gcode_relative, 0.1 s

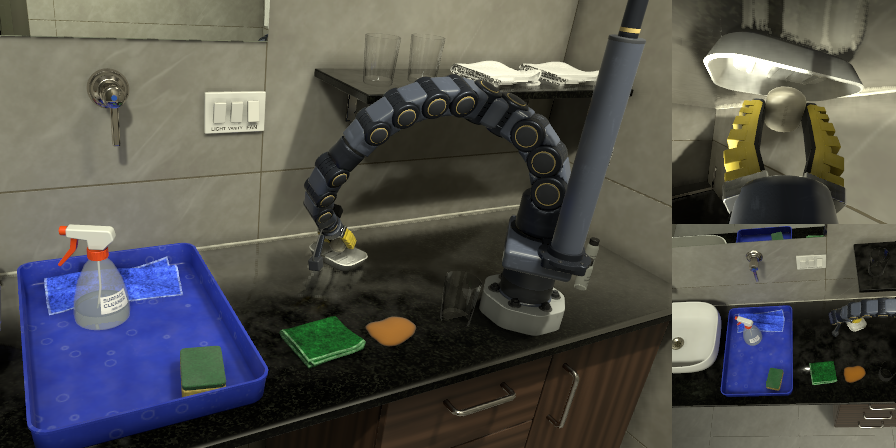R 406 -33 873, -9 -72 -69, 99 -12 0, 34. Camera 97 1122 1462, 24 -87 -42, -95 -31 10

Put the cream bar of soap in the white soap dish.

G91 G1 X0.2 Y-0.3 Z-3.1 A0.0 B0.0 C0.0 S50.4
